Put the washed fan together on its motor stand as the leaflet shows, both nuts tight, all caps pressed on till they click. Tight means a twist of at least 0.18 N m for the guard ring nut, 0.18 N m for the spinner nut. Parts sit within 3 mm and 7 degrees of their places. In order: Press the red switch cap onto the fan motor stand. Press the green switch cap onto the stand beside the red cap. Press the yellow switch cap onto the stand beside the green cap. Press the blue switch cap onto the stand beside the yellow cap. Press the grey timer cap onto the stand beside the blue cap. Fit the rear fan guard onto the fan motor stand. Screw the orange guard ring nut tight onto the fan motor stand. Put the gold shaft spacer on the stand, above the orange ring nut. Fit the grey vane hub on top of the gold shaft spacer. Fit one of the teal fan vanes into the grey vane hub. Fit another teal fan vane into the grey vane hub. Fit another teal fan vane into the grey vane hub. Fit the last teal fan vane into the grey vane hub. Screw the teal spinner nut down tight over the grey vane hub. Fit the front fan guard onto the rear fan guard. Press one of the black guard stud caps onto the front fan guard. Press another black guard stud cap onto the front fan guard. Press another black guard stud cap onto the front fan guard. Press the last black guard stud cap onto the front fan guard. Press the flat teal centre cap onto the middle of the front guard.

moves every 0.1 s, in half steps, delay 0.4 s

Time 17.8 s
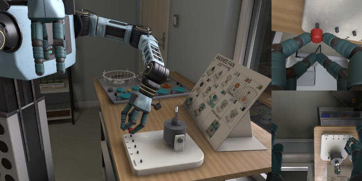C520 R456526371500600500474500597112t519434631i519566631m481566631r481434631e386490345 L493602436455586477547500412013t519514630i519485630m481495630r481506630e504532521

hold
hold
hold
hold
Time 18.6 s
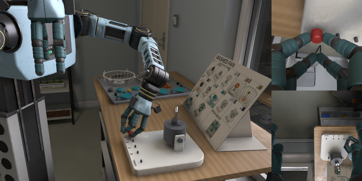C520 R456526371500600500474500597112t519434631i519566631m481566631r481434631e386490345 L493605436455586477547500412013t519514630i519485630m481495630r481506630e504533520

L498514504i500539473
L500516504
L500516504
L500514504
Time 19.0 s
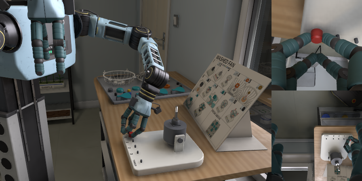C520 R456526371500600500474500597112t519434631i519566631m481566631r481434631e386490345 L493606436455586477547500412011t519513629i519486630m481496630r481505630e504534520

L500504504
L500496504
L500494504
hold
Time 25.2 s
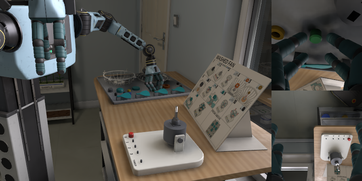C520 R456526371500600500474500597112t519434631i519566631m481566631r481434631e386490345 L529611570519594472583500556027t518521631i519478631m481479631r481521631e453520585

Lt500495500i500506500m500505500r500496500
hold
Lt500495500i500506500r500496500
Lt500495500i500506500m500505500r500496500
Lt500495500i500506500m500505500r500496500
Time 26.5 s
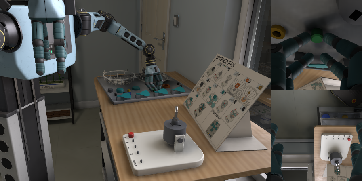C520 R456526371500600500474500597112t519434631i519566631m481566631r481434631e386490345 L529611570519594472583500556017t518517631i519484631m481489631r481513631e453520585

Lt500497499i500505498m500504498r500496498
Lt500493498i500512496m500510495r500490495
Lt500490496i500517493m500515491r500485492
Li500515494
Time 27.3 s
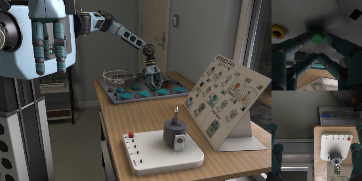C520 R456526371500600500474500597112t519434631i519566631m481566631r481434631e386490345 L529611570519594472583500556014t518516630i519486631m481495630r481507630e453520585

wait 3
L498472500
L497448494
L491432471500506500500
L484432438500514500500
L476444395500524500500e483496504
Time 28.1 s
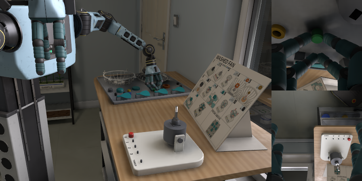C520 R456526371500600500474500597112t519434631i519566631m481566631r481434631e386490345 L529611570519594472583500556013t518515630i519486631m481496630r481507630e453520585

L470454360500532500500e494498499
L464466334498538502500e512502497
L461472323498540502500e529504495
L458480317498542502500
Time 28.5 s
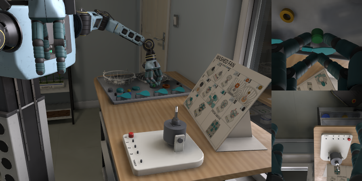C520 R456526371500600500474500597112t519434631i519566631m481566631r481434631e386490345 L527602565519594471585499553013t518515630i519486631m481496630r481507630e449518586

L456484317498542500500
L456488315498544500500
L456490315498542500500
L456492315498542500500
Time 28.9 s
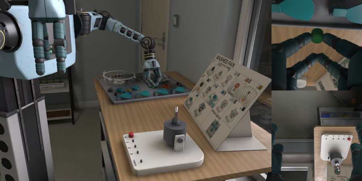C520 R456526371500600500474500597112t519434631i519566631m481566631r481434631e386489345 L523597541512594469593500536013t518515630i519486631m481496630r481507630e449518586

L456494317498542500500
L456496317498542500500e628516424
L456498317498542500500
L458502319498542500500
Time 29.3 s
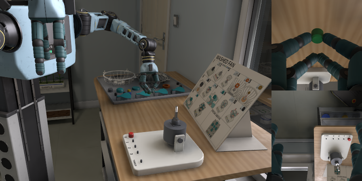C520 R456526371500600500474500597112t519434631i519566631m481566631r481434631e386490345 L516595513505594467599500515013t518515630i519486631m481496630r481507630e460519583

L458504321498542500500
L456506321498542500500
L456508319498542500500e598520339
L456508319498542500500e581522329
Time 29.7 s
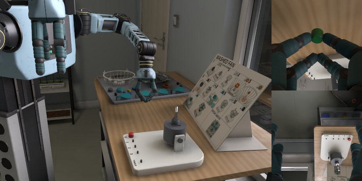C520 R456526371500600500474500597112t519434631i519566631m481566631r481434631e386490345 L510595485498594466600500493013t518515630i519486631m481496630r481507630e478522573

Re504504496 L458510321498542500500e564520323
L459512331498540500500e543520327
L463514348498534500500
L472520383498526500500
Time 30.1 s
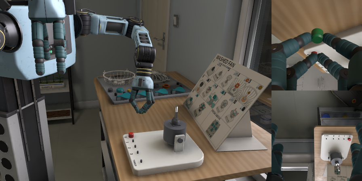C520 R456526371500600500474500597112t519434631i519566631m481566631r481434631e386490345 L504596458490594468596500471013t518515630i519486631m481496630r481507630e496525553

L480524420498518500500
L488522457
hold
hold
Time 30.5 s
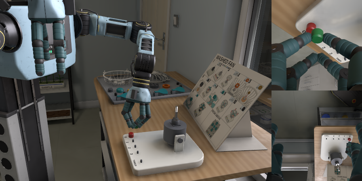C520 R456526371500600500474500597112t519434631i519566631m481566631r481434631e387490345 L498598433483594471588501452013t518515630i519486631m481496630r481507630e504528527

hold
hold
hold
hold
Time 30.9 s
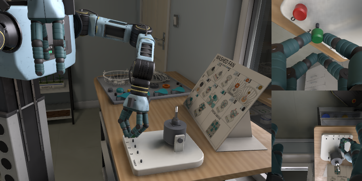C520 R456526371500600500474500597112t519434631i519566631m481566631r481434631e387491345 L496601425481594472585501447013t518515630i519486631m481496630r481507630e504531516

hold
L499498506
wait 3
L500500502
hold
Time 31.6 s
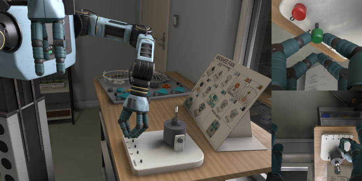C520 R456526371500600500474500597112t519434631i519566631m481566631r481434631e387491345 L496601425482594471585501447013t518515630i519486631m481496630r481507630e504531516

hold
L500506502
L500512504500500502500
L500516504
L500516504
L500514502
L498514502
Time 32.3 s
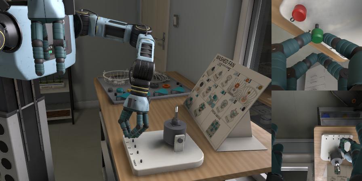C520 R456526371500600500474500597112t519434631i519566631m481566631r481434631e387491345 L496601426482594471585501447013t518515630i519486631m481496630r481507630e504531516

L498510502
hold
hold
hold
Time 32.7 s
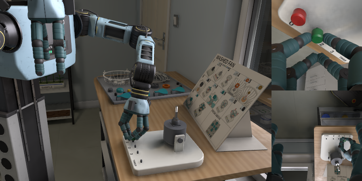C520 R456526371500600500474500597112t519434631i519566631m481566631r481434631e387491345 L496604426481594471585501447013t518515630i519486631m481496630r481507630e504532516

hold
L500502502t500484493i500526487m500524485r500476486
L500504502t500475486i500537475m500535472r500465473
L500508502t500473485i500539472m500536469r500463470
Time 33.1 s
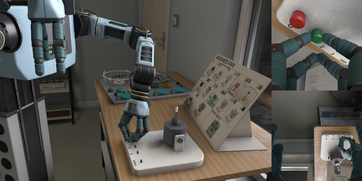C520 R456526371500600500474500597112t519434631i519566631m481566631r481434631e387491345 L496605426481594471585501447013t518515630i519486631m481496630r481507630e504533515

L500512504i500539472m500536469
L500514504
L498516504
hold
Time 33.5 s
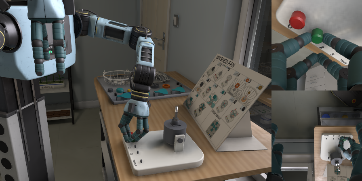C520 R456526371500600500474500597112t519434631i519566631m481566631r481434631e387491345 L496606426481594471585501447012t518514629i519486631m481497630r481506630e504533515

hold
L500504502
L500494502
L500492502
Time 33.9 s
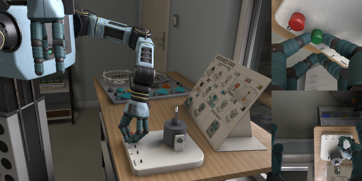C520 R455526371500600500474500597112t519434631i519566631m481566631r481434631e387491345 L496607426481594471585501447011t518514629i519487630m481497630r481506630e504534515

hold
hold
L500494504
L500494504500500500500
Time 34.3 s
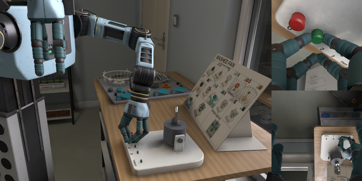C520 R456526371500600500474499597112t519434631i519566631m481566631r481434631e387490345 L496607426481594472585502447011t518514629i519487630m481497630r481506630e504534515

hold
hold
Lt500480491i500532481m500529479r500470480
Lt500493497i500512495m500511494r500489494
